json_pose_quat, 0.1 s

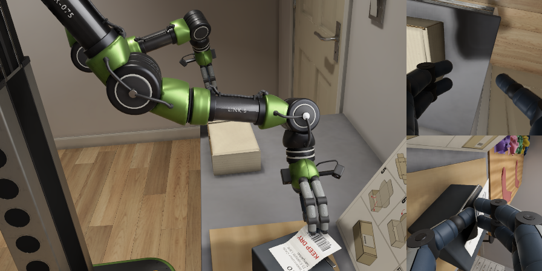R 577 -385 891, -4 -87 -48, -3 -48 88, 0, tips 0 -6 144, 12 8 146, -12 8 146. L 447 320 929, 13 -16 -98, 2 99 -16, 50, tips 0 34 145, 12 -33 147, -12 -33 146. Base. Camera 351 -941 1423, 4 88 -47, 99 -9 -9
{"right": {"position": [0.577, -0.385, 0.891], "rotation": [0.508, 0.861, -0.023, -0.010], "gripper": 0.000, "thumb": [0.000, -0.006, 0.144], "index": [0.012, 0.008, 0.146], "middle": [-0.012, 0.008, 0.146]}, "left": {"position": [0.447, 0.320, 0.929], "rotation": [0.068, 0.003, 0.994, -0.082], "gripper": 0.050, "thumb": [0.000, 0.034, 0.145], "index": [0.012, -0.033, 0.147], "middle": [-0.012, -0.033, 0.146]}, "base": [0.000, 0.000, 0.000]}

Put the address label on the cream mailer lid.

{"right": {"position": [0.566, -0.388, 0.919], "rotation": [0.510, 0.860, -0.024, -0.012], "thumb": [0.000, -0.001, 0.142], "index": [0.012, 0.004, 0.144], "middle": [-0.012, 0.003, 0.144]}, "left": {"position": [0.446, 0.320, 0.929], "rotation": [0.068, 0.003, 0.994, -0.083], "thumb": [0.000, 0.034, 0.146]}}
